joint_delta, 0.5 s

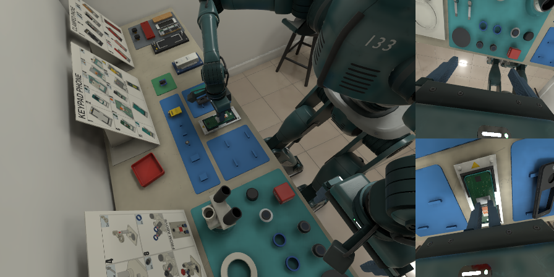R joints 84 51 -103 119 -101 77 -111, 376 -190 26, 0 0 -100, 2 -100 0, 14. L joints -12 122 23 127 120 -78 44, 330 298 230, 0 0 -100, 0 -100 0, 110. Torso joints 337. Base. Camera 516 289 665, -8 -54 -84, -92 37 -15

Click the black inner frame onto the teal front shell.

R503501502502503503500515 B500500500
